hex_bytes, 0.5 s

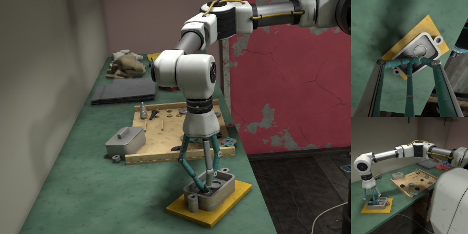R 29 557 928, 0 100 0, 96 0 -29, 0, tips 0 -5 198, 6 3 198, -4 3 198. Base. Camera 608, -3 37 93, 100 8 0

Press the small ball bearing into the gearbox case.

8717DE6B68027FE83BE848006C982692E8A983A6C38AF8337FC805800
